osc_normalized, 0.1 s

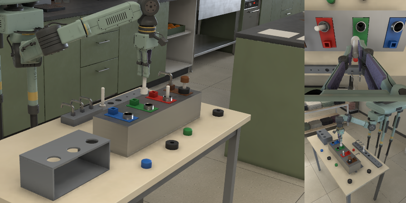R 767 78 249, -1 1 -100, -1 -100 -1, 11. Base. Camera 1782 -1434 753, -51 80 -32, 83 56 5

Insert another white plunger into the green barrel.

[0.041, -0.025, -0.055, 0.000, 0.000, 0.000, 1.00, 0.000, 0.000, 0.000]
